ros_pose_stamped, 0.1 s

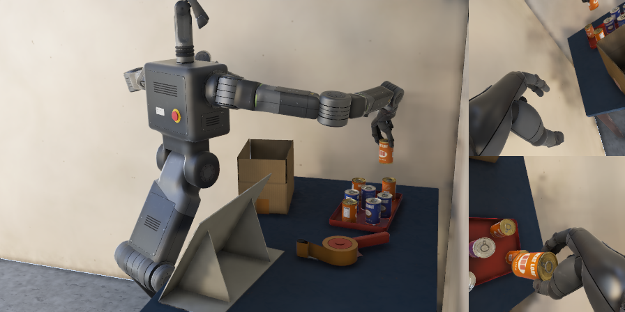R 557 -438 1015, 24 -23 -94, 39 91 -12, 46, tips 15 16 124, 24 77 125, 6 76 125, -10 41 58, -21 40 53. L 419 245 1113, 12 -12 -98, -69 70 -17, 75, tips 15 -2 124, 24 -92 125, 6 -91 125, -10 -40 66, -21 -39 59. Base. Camera -1106 -1565 1592, 61 73 -30, 76 -65 -4
right_pose: {position: {x: 0.5568, y: -0.4383, z: 1.0146}, orientation: {x: 0.186, y: 0.968, z: -0.089, w: 0.143}}
right_gripper: {position: 0.0459}
right_thumb: {thumb_x: 0.0151, thumb_y: 0.0158, thumb_z: 0.1243}
right_index: {index_x: 0.0242, index_y: 0.0771, index_z: 0.1252}
right_middle: {middle_x: 0.0063, middle_y: 0.0764, middle_z: 0.1253}
right_ring: {ring_x: -0.0098, ring_y: 0.0408, ring_z: 0.0579}
right_little: {little_x: -0.0214, little_y: 0.0399, little_z: 0.0526}
left_pose: {position: {x: 0.4189, y: 0.2454, z: 1.1134}, orientation: {x: -0.379, y: 0.921, z: -0.080, w: 0.035}}
left_gripper: {position: 0.0748}
left_thumb: {thumb_x: 0.0148, thumb_y: -0.0019, thumb_z: 0.1242}
left_index: {index_x: 0.0237, index_y: -0.0921, index_z: 0.1251}
left_middle: {middle_x: 0.0064, middle_y: -0.0914, middle_z: 0.1253}
left_ring: {ring_x: -0.0097, ring_y: -0.0401, ring_z: 0.0664}
left_little: {little_x: -0.0214, little_y: -0.0394, little_z: 0.0592}
base: {forward: 0.0000, left: 0.0000, turn_left: 0.000}

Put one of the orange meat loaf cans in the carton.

right_pose: {position: {x: 0.5499, y: -0.4239, z: 1.0674}, orientation: {x: 0.186, y: 0.968, z: -0.089, w: 0.141}}
right_gripper: {position: 0.0312}
right_thumb: {thumb_x: 0.0166, thumb_y: 0.0388, thumb_z: 0.1194}
right_index: {index_x: 0.0228, index_y: 0.0646, index_z: 0.1232}
right_middle: {middle_x: 0.0060, middle_y: 0.0643, middle_z: 0.1221}
right_ring: {ring_x: -0.0099, ring_y: 0.0410, ring_z: 0.0575}
right_little: {little_x: -0.0212, little_y: 0.0403, little_z: 0.0520}
left_pose: {position: {x: 0.4191, y: 0.2453, z: 1.1135}, orientation: {x: -0.379, y: 0.921, z: -0.080, w: 0.035}}
left_gripper: {position: 0.0751}
left_thumb: {thumb_x: 0.0148, thumb_y: -0.0021, thumb_z: 0.1241}
left_index: {index_x: 0.0233, index_y: -0.0922, index_z: 0.1248}
left_middle: {middle_x: 0.0060, middle_y: -0.0911, middle_z: 0.1252}
left_ring: {ring_x: -0.0098, ring_y: -0.0401, ring_z: 0.0666}
left_little: {little_x: -0.0210, little_y: -0.0395, little_z: 0.0589}
base: {forward: 0.0001, left: 0.0000, turn_left: 0.000}
